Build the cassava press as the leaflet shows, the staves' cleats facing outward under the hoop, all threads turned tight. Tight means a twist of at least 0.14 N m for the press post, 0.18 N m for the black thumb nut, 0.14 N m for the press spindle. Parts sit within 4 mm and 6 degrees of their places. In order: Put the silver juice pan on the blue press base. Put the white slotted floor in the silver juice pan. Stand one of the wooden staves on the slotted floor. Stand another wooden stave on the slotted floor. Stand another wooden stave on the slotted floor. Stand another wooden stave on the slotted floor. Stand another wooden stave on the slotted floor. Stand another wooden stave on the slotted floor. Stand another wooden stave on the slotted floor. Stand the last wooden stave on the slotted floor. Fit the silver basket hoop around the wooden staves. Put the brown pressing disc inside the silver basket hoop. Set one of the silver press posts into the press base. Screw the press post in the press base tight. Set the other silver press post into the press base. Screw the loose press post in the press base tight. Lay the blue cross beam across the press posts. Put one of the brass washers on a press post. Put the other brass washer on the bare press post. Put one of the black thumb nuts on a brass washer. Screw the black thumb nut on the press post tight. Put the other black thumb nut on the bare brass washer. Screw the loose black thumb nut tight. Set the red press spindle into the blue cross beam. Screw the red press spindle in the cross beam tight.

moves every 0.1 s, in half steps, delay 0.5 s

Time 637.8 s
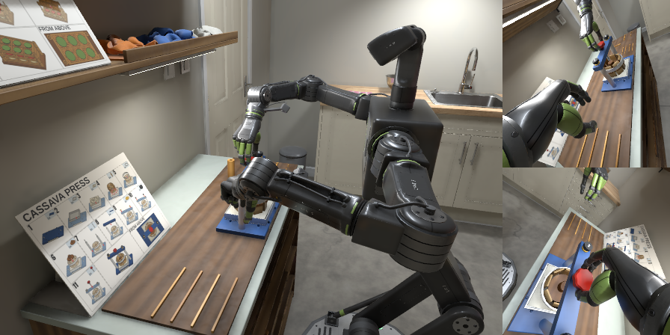C523 R499615533501600501453501412041t515517624i524573625m506573625r490541557l479540552e556569612 L495612448491597524534526410040t515481624i524426626m506425626r490460566l478461560e570579376

R504500502500594500500e467462438
R503500504500604500500
R501500503500612500500
R502500501501614498500e453484401
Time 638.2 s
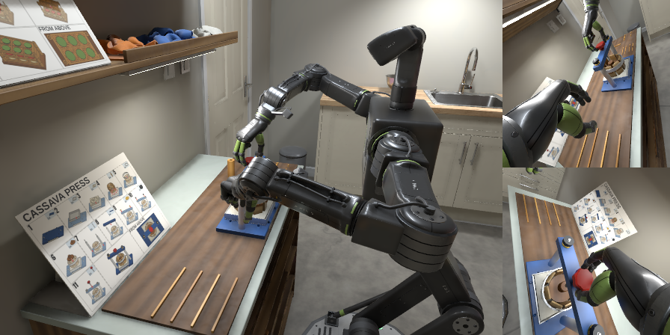C523 R499615534502600500411501455041t515517624i524573625m506573625r490542556l478541551e559558612 L495612448490597524534526410040t515481624i524426626m506425626r490460566l478461560e570579376

R502500501501614498500
R503500504503614499500t503514498i499493499m500494499
R504500502503580499500t502507499i499497499m500498499
R502500501502536501500t501500500i500501500m500501500
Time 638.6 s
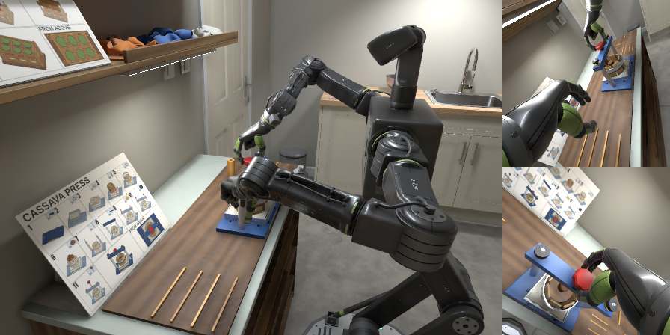C523 R499615534501600499403501525041t515517624i524573625m506573625r490543556l478542551e553549601 L495612448490597524534526410040t515481624i524426626m506425626r490460566l478461560e570579376

R502500501500506500500t500498500i500503500m500503500e498496490
R504500502500494500500t501496500i500505500m500505500
R504498502501478498500t501494500i500509500m500508500r500498502l500499501
R502498501501456498500i500507500r500497504l501498505
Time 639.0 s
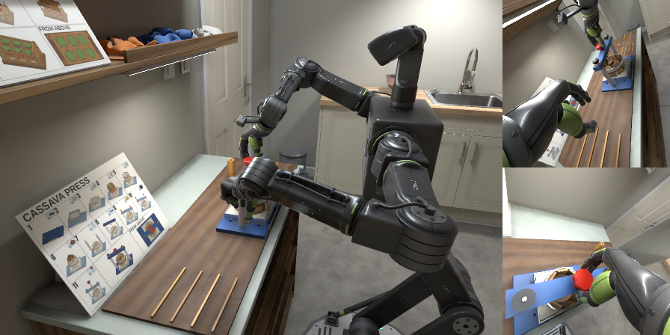C523 R499615534501600500452501587041t514516624i524572625m506572625r490543556l478542551e545548581 L495612447490597524534526410040t515481624i524426626m506425626r490460566l478461560e569579376

R502498501500428500500t501499500r500498506l500498504
R504498500500404500500t501502500l501498504e531498575
R504496502500390500500r500500502l500499505
R504496502500386500500r500500502e544518593
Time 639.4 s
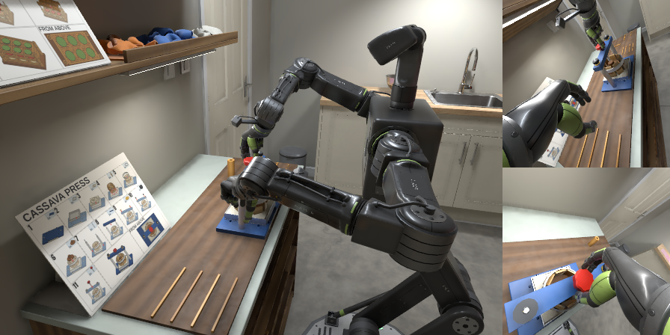C523 R499615534500600500455500589049t514513624i524576625m506576625r490543556l478542551e544548578 L495612448490597524534526410040t515481624i524426626m506425626r490460566l478461560e569579376

R504498500498390499500r500500502
R503498499497396501500r500500502e541524569
R502498501499406502500r500500502
R502496501499414502500r500500502e522524536
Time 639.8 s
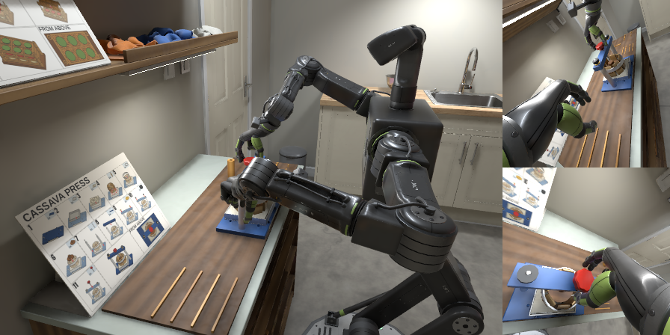C523 R499615534501600501413501550056t515511624i524582625m506582625r490540562l478539556e548548589 L495612448491597524534526410040t515481624i524426626m506425626r490460566l478461560e570579376

R502496501497420501500l501500500
R501496503497422501500
R501498503500422500500e485578510
R502500501500422500500e474600498
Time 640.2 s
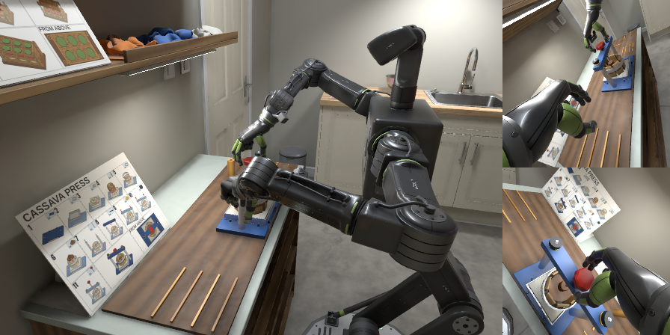C523 R499615534501600501406501465055t515511624i524582625m506582625r490540564l478539559e558553609 L495612448490597524534526410040t515481624i524426626m506425626r490460566l478461560e570579376

R502502501500414500500e463606476
R504500502502402501500
R504500500502394501500
R504496500500390500500
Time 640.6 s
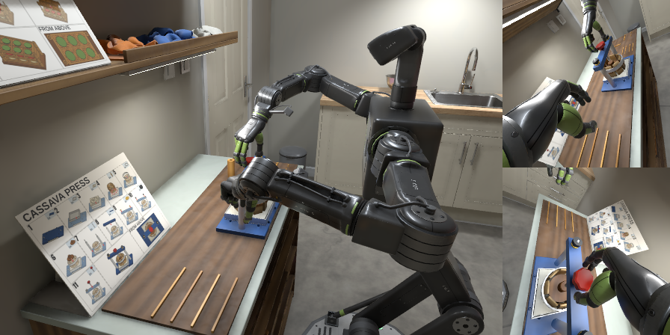C523 R499615534501600501436501423055t515511624i524582625m506582625r490540566l479539559e559559613 L495612448490597524534526410040t515481624i524426626m506425626r490460566l478461560e570579376

R504498500500386500500t500505500i500495500m500496500
R504498502502386501500e447486395
R504498502502412501500t500505500i500495500m500495500e463472415 Le500496500
R504498502502458501500t500504500i500495500m500496500
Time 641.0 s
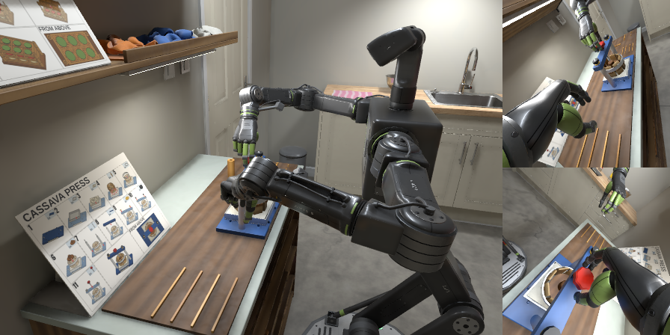C523 R499615534501600501497501400055t515511624i524582625m506582625r490540566l479539559e552578609 L495612448490597524534526410040t515481624i524426626m506425626r490460566l478461560e570580376

R503498504504490502500t500499500i500495500m500496500e496484486
Ri500495500m500496500
Rt499500500i499500500m500501500
Rt500506499i499497499m500498499
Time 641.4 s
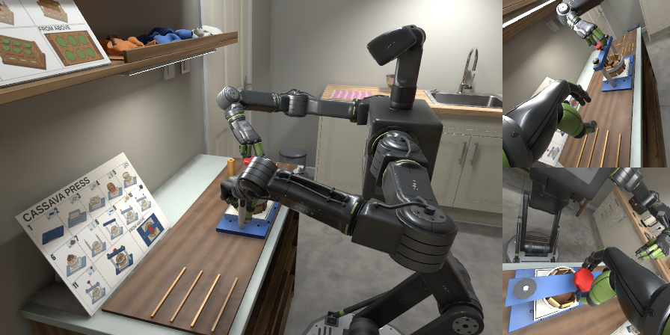C523 R499615533501600499571499430048t515515624i524578625m506578625r490540566l479539559e541580590 L495612448490597524534526410040t515481624i524426626m506425626r490460566l478461560e570579376

Rt501512499i499495499m500496499r500500497l500500498
R501498503500514500500t501515498i499492499m500493499l501500497
R503498504500540500500r500500497
R503498504500570500500i499490498m500492498r500500497l501501497
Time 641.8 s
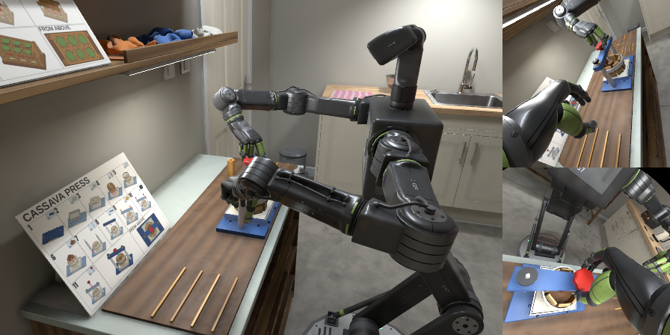C523 R499615533500600500578500437045t515515624i524574626m506575625r490540566l479539559e539576585 L495612448490597524534526410040t515481624i524426626m506425626r490460566l478461560e570579376

R501500503500596500500t501513498r500500497e540504582
R501500503497610501500l500500498
R500498504497614501500t501514498i499491499r500500497l500500498e556484583
R500498504497610501500
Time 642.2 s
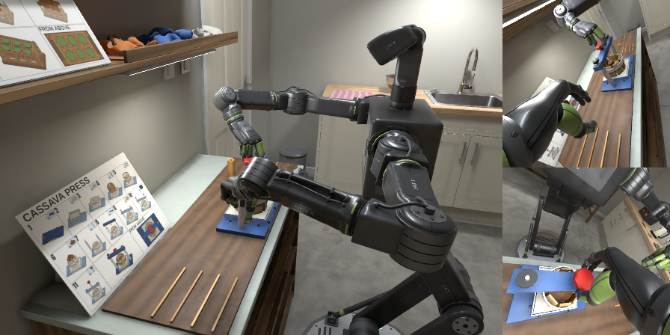C523 R499615534500600501572500431041t515518624i524575625m506575625r490540563l479539557e540576586 L495612448490597524534526410040t515481624i524426626m506425626r490460566l478461560e570579376

R499498502497600501500r500501497l500501498e546438547
R499498502499592502500e540398523
R501498503499584502500e529398501
R503498504497578501500r499501499l500501499
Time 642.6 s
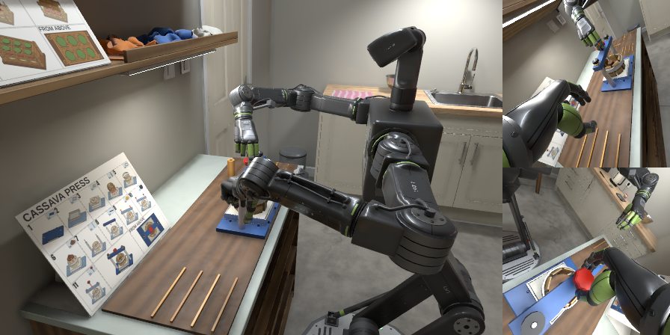C523 R499615533501600501510501401041t515518624i524574625m506574625r490540560l479540555e548577602 L495612448490597524534526410040t515481624i524426626m506425626r490460566l478461560e570580376

R503498504497576501500
R501498503500580500500e492462473
R501498503500586500500r500502499l500501499
R501500503500592500500
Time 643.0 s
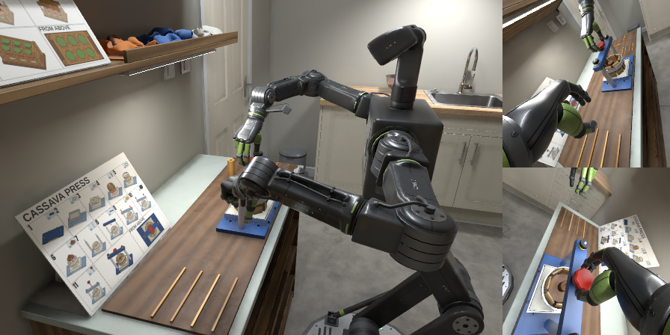C523 R499615534501600501442502419041t516518625i525574626m506574625r490541557l479540552e558564613 L495612448490597524534526410040t515481624i524426626m506425626r490460566l478461560e569579376

R501500503500602500500e464466427
R501500503500612500500
R501500503500616500500e457476401
R500500504500616500500
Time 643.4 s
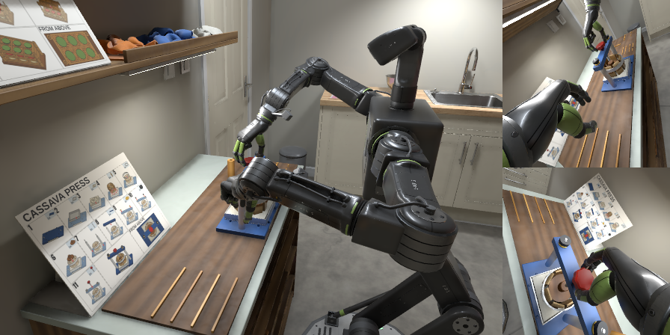C523 R499615534501600501407501464041t515518625i525574626m506574625r490541556l478541552e560551610 L495612448490597524534526410040t515481624i524426626m506425626r490460566l478461560e569579376

R502500505500614500500
R503500504500592500500t501509499i499497500m500498500e471508426
R503500504500548500500t501502500i500501500m500501500
Rt501499500i500503500m500502500
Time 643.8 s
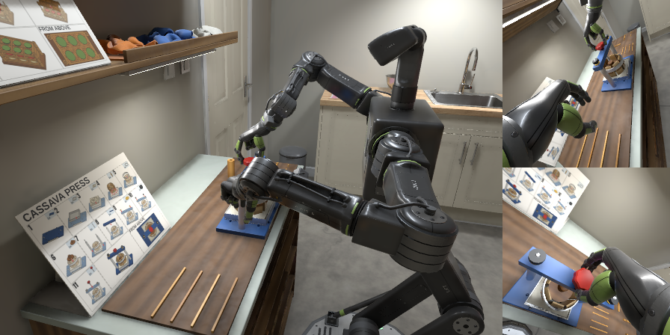C523 R499615534501600500408501539041t515517625i524573626m506573625r490543556l478542551e552545595 L495612447490597524534526410040t515481624i524426626m506425626r490460566l478461560e569579376

R503500504500498500500t501497500i500505500m500504500
R502500501498484499500t501495500i500510500m500507500r500499502l500499501
R503500499499462497500t502496500i500508500m500507500r500498504l500499503
R503500499501436498500r500497505l500499504
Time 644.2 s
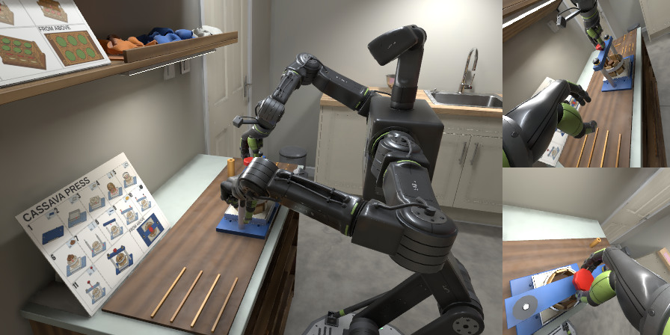C523 R499615534500600500457500590042t513516625i524572626m506573625r490543556l478542551e545545578 L495612447490597524534526410040t515481624i524426626m506425626r490460566l478461560e569579376

R504498500500410500500t501501500i500501500r500499506l501498506e528494567
R504496500498394499500
R504496500500386500500r500500504l500500503e542514597
R504498502499390502500l500500502
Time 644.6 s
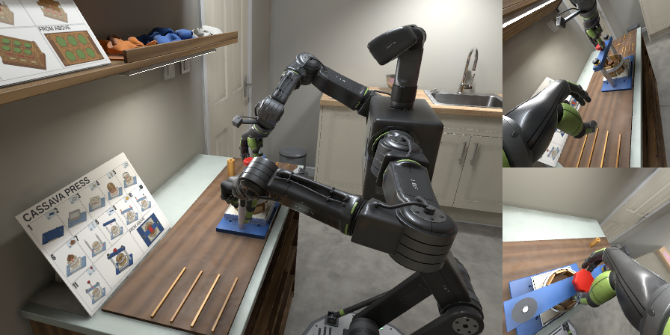C523 R499615534500600500451500587053t514511625i524580626m506579625r490542557l478542551e545544577 L495612448490597524534526410040t515481624i524426626m506425626r490460566l478461560e569579376

R504498500497398501500r500500502e539530577
R503498499498404499500e535522559
R500496500499412502500r500500501
R500496500497420501500
